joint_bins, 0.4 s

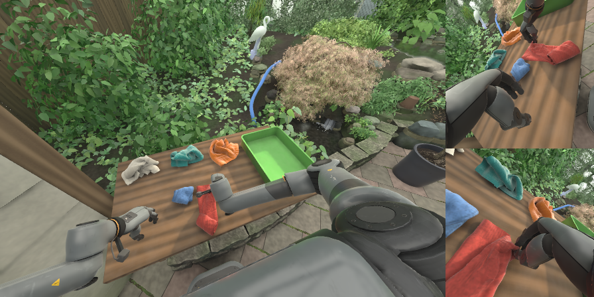R joints 37 46 -87 103 3 -68 107, 491 -118 33, 0 0 -100, 97 -23 0, 0, tips 17 44 121, 25 59 125, 6 56 124, -13 52 121. L joints 44 88 -97 134 9 -28 61, 374 191 125, -6 6 -100, -76 64 9, 44, tips 17 -16 123, 26 -77 125, 6 -77 125, -15 -77 121. Torso joints 771. Base. Camera 125 -26 745, 64 -23 -73, -33 -94 0

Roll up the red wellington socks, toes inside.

137 135 125 126 131 153 106 0 128 128 128 128 128 128 128 128 128 128 128 128 128 128 128 128 128 128 128 119 128 128 128 128 128 128 128 128 128 128 128 128 128 128 128 128
